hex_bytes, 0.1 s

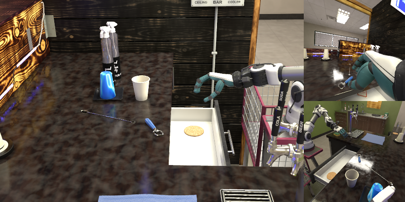R 181 663 1372, -67 73 -14, -64 -47 60, 38, tips 15 20 124, 21 74 126, 4 73 125, -12 75 122. Camera 1006, -1 45 89, 100 3 0

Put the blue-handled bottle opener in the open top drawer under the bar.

7F08738AA84A7D772E9B2800800800800800800800800800800800800
